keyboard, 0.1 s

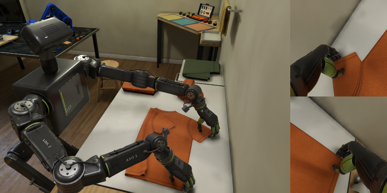R 124 760 517, -4 100 0, 96 4 -28, 38, tips 15 20 125, 21 73 126, 4 73 125, -12 73 122, -28 76 109. L 293 761 790, -1 100 5, -77 -3 64, 38, tips 15 -20 124, 21 -72 125, 4 -74 125, -12 -74 121, -28 -76 109. Base. Camera 776, -1 56 83, 100 2 0

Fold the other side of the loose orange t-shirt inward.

R> l1 x1 L> index 0 -1 0
